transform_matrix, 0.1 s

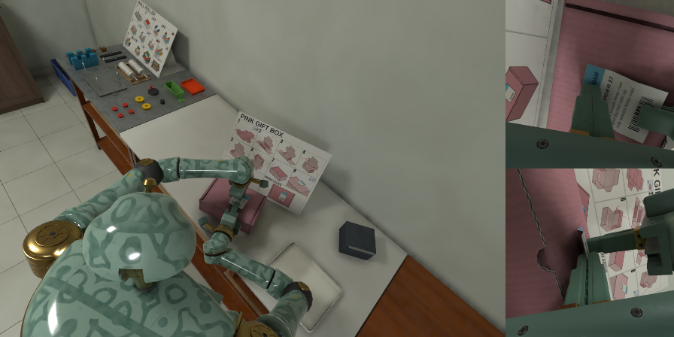R 537 -21 100, 98 10 -15, 15 0 99, 0. L 600 -19 96, 24 -8 -97, -97 1 -24, 0. Base. Camera 9 -158 981, 63 13 -76, 39 -90 17
right matrix: -0.098 0.153 0.983 0.537 0.995 0.000 0.099 -0.021 0.015 0.988 -0.152 0.100; gripper: 0.000
left matrix: -0.033 -0.971 0.235 0.600 -0.997 0.015 -0.079 -0.019 0.074 -0.237 -0.969 0.096; gripper: 0.000
base: 0.000 0.000 0.000

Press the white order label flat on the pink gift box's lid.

right gripper: 0.003
left matrix: -0.032 -0.971 0.236 0.600 -0.997 0.014 -0.079 -0.020 0.074 -0.238 -0.968 0.089; gripper: 0.004
